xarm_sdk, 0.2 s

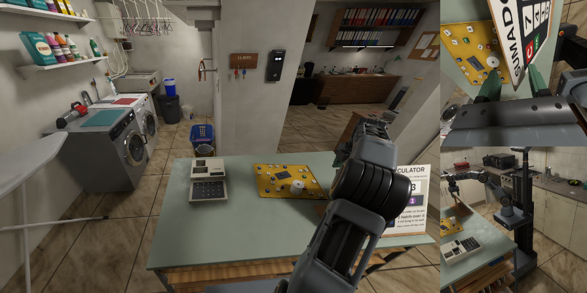R 445 -383 264, -1 0 -100, -100 1 1, 52. Base. Camera 28 159 702, 82 -7 -57, -9 -100 0
arm.set_servo_cartesian([445.4, -383.3, 263.7, 179.6, 0.0, -90.7])
arm.set_gripper_position(468)
base.move(0.0, 0.0, 0.0)

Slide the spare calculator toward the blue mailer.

arm.set_servo_cartesian([445.4, -383.4, 274.6, 179.6, 0.0, -90.8])
